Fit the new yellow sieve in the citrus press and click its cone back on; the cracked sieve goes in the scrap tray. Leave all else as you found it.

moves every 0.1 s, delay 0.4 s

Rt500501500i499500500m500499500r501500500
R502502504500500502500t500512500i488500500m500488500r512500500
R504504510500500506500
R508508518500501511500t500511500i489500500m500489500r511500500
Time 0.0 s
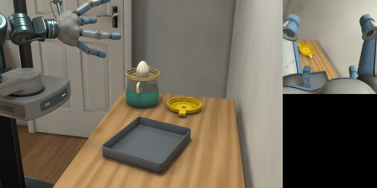C522 R468554528587507549548512413161t500407658i593500658m500593658r407500658e369520524

R511511525499501515500t500510499i490500499m500490499r510500499
R513514529499502518500t500511500i489500500m500489500r511500500
R514514530499503519500t500511500i489500500m500489500r511500500
R514514531499504520500t500512500i489500500m500489500r511500500
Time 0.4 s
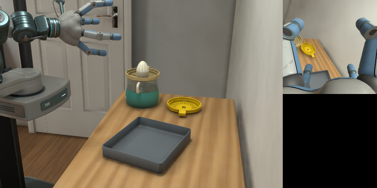C522 R470556533586517549546517413142t500420658i581500658m500581658r419500658e368519528

R514515531499504520500t500511500i489500500m500489500r511500500
R514515531499504519500t500511500i489500500m500489500r511500500
R514514531498505519500t500512500i489500500m500489500r511500500
R515514532498506519500t500511500i489500500m500489500r511500500
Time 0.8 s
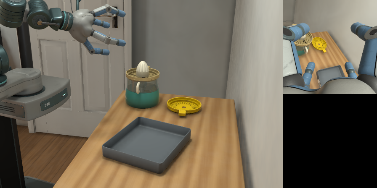C522 R476562544580538546538527412119t500432658i570500658m500570658r430500658e364519536

R515514532497506518500t500505500i490500500m500490500r510500500
R515515531497507518500t500504500i495500500m500495500r505500500
R515515531497507518500t500501500i499500500m500499500r501500500
R515515532497508518500t500508498i490500498m500490498r510500498
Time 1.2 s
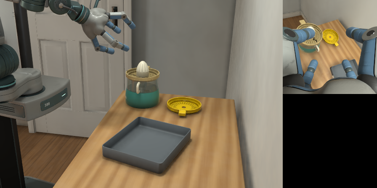C522 R482570558569560540523535409092t500447658i557500658m500557658r443500658e368519533

R515515532496508517500t500502499i498500499m500498499r502500499
R515515532496508517500t500506499i489500498m500489498r511500498
R515515532495508516500t500497501i502500501m500502501r498500501
R514514529495508515500t500497501
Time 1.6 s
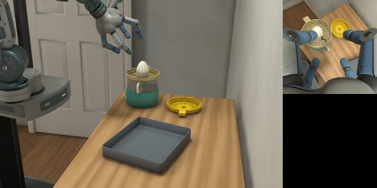C522 R489577572552580530501534406077t500453657i549500657m500549657r451500657e384519531

R512513525496507513500i505500501m500505501r495500501
R509510519497505509500
R506507513497504506500
R503503508498502503500
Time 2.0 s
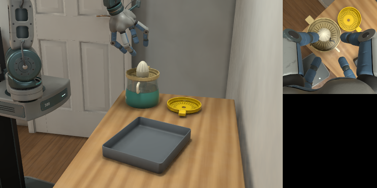C522 R494583584536591520484528405076t500452657i547500657m500547657r453500657e406519538

hold
R500500500500500500500
hold
Rt500501500i499500500m500499500r501500500
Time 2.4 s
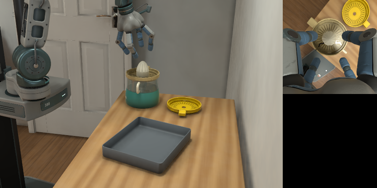C522 R497587590527595515476522405080t500451658i550500658m500550658r450500658e416520544

R502506501t500505500i495500500m500495500r505500500
R505515502
R507525504t500505500i495500500m500495500r505500500
R508532505501500500500t500505500i495500500m500495500r505500500e511507505
R506534504t500505500i494500500m500494500r506500500e511508505
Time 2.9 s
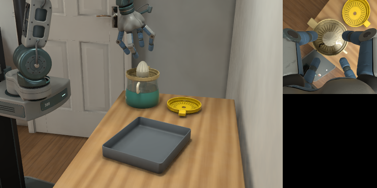C522 R497587590527595515476522405080t500451658i549500658m500549658r451500658e417520545

R504532502t500505500i494500500m500494500r506500500e508506505
R502526501t500505500i494500500m500495500r505500500e505504504
R500520500t500505500i494500500m500495500r506500500
R499512499t500505500i494500500m500495500r505500500
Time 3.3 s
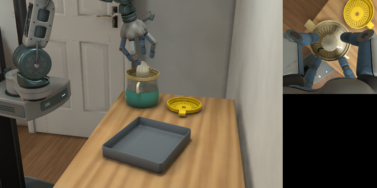C522 R500598592527595515476522406067t500458658i543500658m500544658r457500658e421523547

Rt500505500i494500500m500495500r505500500
Rt500501500i498500500m500495500r506500500
Rt500508497i487500496m500487496r513500496
Rt500521490i468500484m500468484r532500484
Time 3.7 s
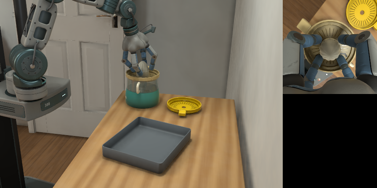C522 R500609592527595515476522406055t500464658i536500658m500537658r463500658e423524548

Rt500533482i452500469m500453470r546500470
Rt500534481i451500466m500451467r548500467
R500500500500499500500t500533482
hold
hold
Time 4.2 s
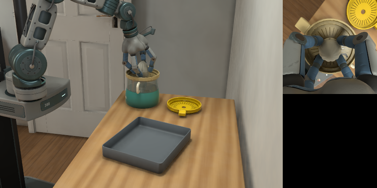C522 R500609592527595515476522406047t500467656i533500657m500533657r467500657e423524548

R500498500
R500495500
R500491500
R500486500
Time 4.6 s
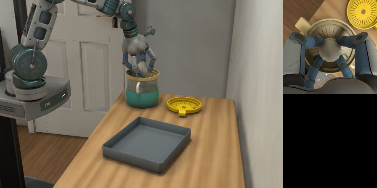C522 R500609592527595515476522405047t500468656i533500657m500533657r468500657e423524548

R499484499
R500487499t500531483i452500467
R500490500
hold
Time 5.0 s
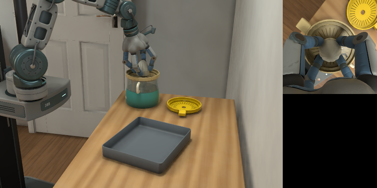C522 R500606592527595516476522405046t500469656i533500657m500533657r468500657e422524548

hold
hold
hold
R498492497
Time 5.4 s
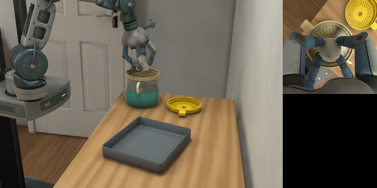C522 R500602592527595516476522405046t500469656i533500657m500533657r468500657e421523547

R495485491
R487487477
R479494464500499500500
R475501456500498500500
R474508455
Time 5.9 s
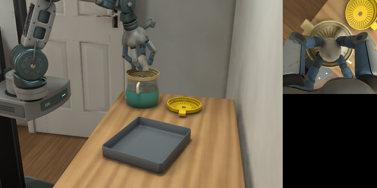C522 R500600591527595516477522405046t500469656i533500657m500533657r468500657e420522546

R476517458500499501500t500530484m501452467
R479524463
R484531471500499500500
R488536478
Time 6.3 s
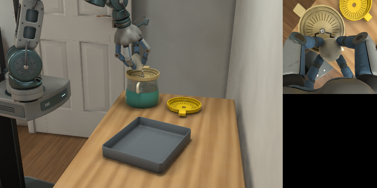C522 R491598576527595516478522405046t500469656i533500657m500533657r468500657e406520537

R491539484
R493539488
R495539492
R497538495
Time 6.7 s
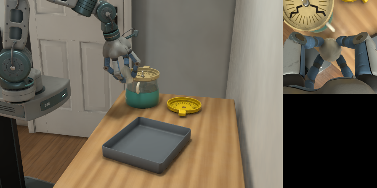C522 R482610562527595517480523405046t500468656i533500657m500533657r468500657e401520534

R498535497e519510504
R499532499e516510503
R499525500
R501517500500499500500
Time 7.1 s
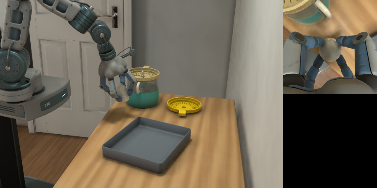C522 R479627557527595517480523405046t500468656i533500657m500533657r468500657e407522535

R500508500
Rt500530485i452501467m501452467r547501468
hold
Ri452501467m501452467r547501468
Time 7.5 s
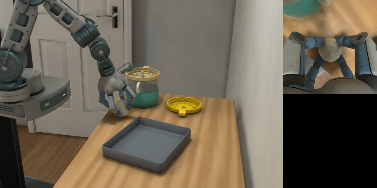C522 R479639557527595517480522405046t500468656i533500657m500533657r468500657e414525536

Rt500523489i461501477m501461477r538501478
R499502500t500508498i486500495m500485495r514500495
R499503500t500499500i501500500m500501500r499500500
Rt500497500i503500500m500503500r497500500
Rt500496500i504500500m500505500r495500500
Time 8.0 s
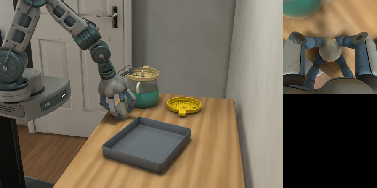C522 R479640557527595517480522405046t500468656i533500657m500533657r468500657e414525536

R499501500t500482501i518500500m500518500r481500500
R500497500t500473500i526500499m500526499r476500500
R500489500t500481501i519500500m500528499r477500500
R500479500t500493500i508500500m500522498r482500499
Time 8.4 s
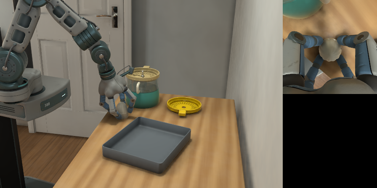C522 R479641557527595517480522405053t500465656i536500657m500536657r465500657e414526536

R500464500m500505500r496500500
R501453502499499500500m500495501r502500500
R503447506499497499500m500492502
R505447511498494499500m500494501
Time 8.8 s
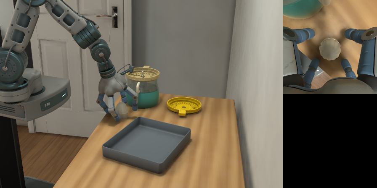C522 R479636556527595517480522405102t500442657i558500657m500563656r441500657e411524535

R509452518497489498500
R513459525496485497500r501500500
R514469529495483496500m500499500
R514478530495483496500
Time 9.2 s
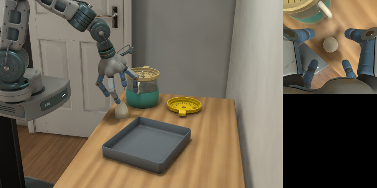C522 R480615559527595516485521403096t500443657i557500658m500558657r442500657e400520534

R514486529495482496500
R514492529495482496500
R514495529495483496500
R514498529495483496500
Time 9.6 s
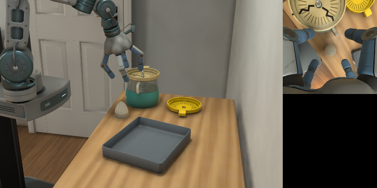C522 R486601570528594516509514401095t500443657i557500658m500557657r443500657e402519536

R512500525496485496500
R509501520496488496500
R507501514497491497500
R505501510499494498500
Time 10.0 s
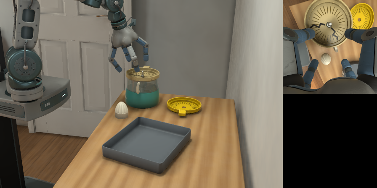C522 R492598582529594517535506407095t500443657i557500658m500557657r443500657e410520540

hold
R500500501
R500500500500500500500
R500500500
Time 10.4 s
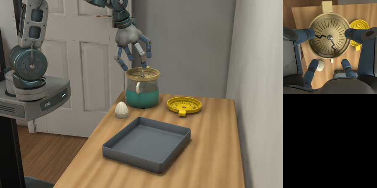C522 R495599589530594517548500412095t500443657i557500658m500557658r443500657e414521544

Rt500486500i514500500m500513500r512500500
Rt500484502i510500501m500508501r508500503
Rt500486502i521500498m500508501r511500502
Rt500489502i520500497m500505502r520500496
Rt500488501i519500497m500505502r520500496
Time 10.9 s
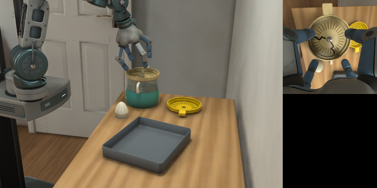C522 R496599589530594517549500413099t500441657i558500658m500559658r444500657e415521544

Rt500487500i514500498m500506501r520500495
Rt500486498i510500498m500507500r519500493
Rt500489498i509500498m500508500r518500492
Rt500493498i508500498m500507500r518500491
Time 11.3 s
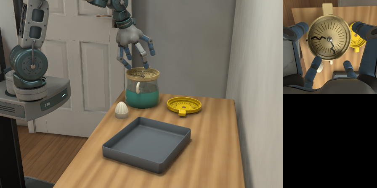C522 R495599589530594517549500413128t500422660i581500656m500569659r464500656e415521544

Ri507500499m500506500r517500490
Ri507500499m500506500r516500489
Ri506500499m500506500r515500488
Ri507500497m500506499r514500487
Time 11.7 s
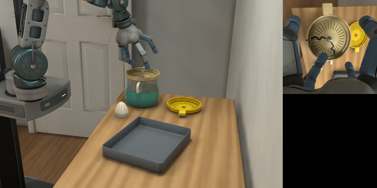C522 R496599589530594517549500413151t500407658i593500654m500577660r485500648e415521544

R501502500i508500497m500507499r513500486
R503509501i508500497m500507499r512500486
R506518503m500507499r511500485
R508524505i507500497m500505499r510500485
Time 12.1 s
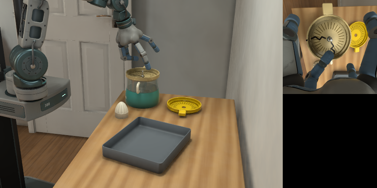C522 R496599589530594517549500413159t500406657i600500652m500584660r503500635e415521544

R509526505i505500497m500503499r509500484
R507522504r508500484
R505516502r505500487
R502508501r502500489
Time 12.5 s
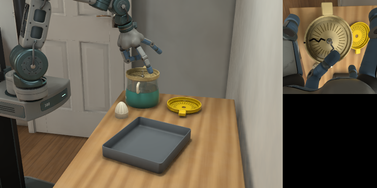C522 R498606590530594517549500413161t500406657i609500649m500592658r517500619e418522546

hold
hold
hold
Rt500506500m500501498
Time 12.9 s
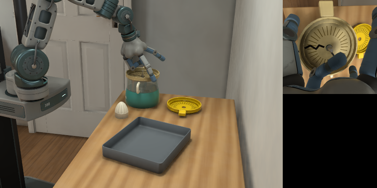C522 R500613592530594517549500413161t500406657i612500647m500593658r524500602e422523548

Rt500507500m500491503
Rt500508500m500479506
Rt500510500m500479506
Rm500478505
Rm500478503
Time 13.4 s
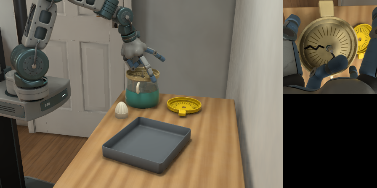C522 R500613592530594517549500413161t500411658i613500647m500592657r524500599e422523548

Rt500506500m500478503
R500500501t500509500
Rt500513501
Rt500516502
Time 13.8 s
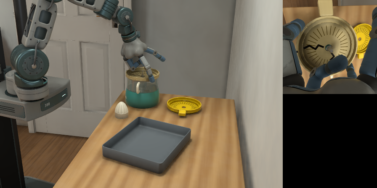C522 R500613591531594517549500413139t500417656i613500647m500575663r524500599e422523548

Rt500518503
Rt500520504
R500498500
R500489499
R500477499
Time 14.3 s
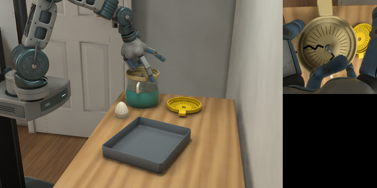C522 R500613592531594517549500413138t500420657i613500647m500577663r524500599e422523548

R501464494500501500500
R502456486499502500500
R502466469499506501500
R503482454500509501500
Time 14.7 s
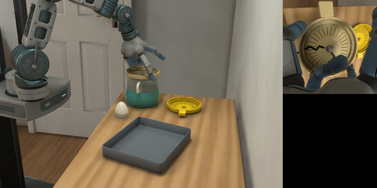C522 R500608591530594517549500413138t500423658i613500647m500579662r524500599e421523547

R503499445500510501500
R503510444500510501500
R503518446499510501500
R503521446499510500500e496506487
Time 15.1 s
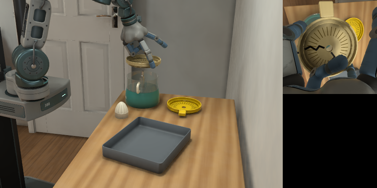C522 R501594576531594514540500408138t500423658i613500647m500579662r524500599e415521542

R503522447500510500500e499505487
R502523447500510500500e501504488
R504524448500510500500e504504488
R503524447499510500500e505507487
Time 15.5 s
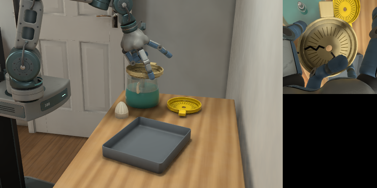C522 R502601556532594509528500404138t500423658i613500647m500579662r524500599e412522536

R502522447499510499500
R503523448500510499500
R503523448500510499500
R503522449500510499500
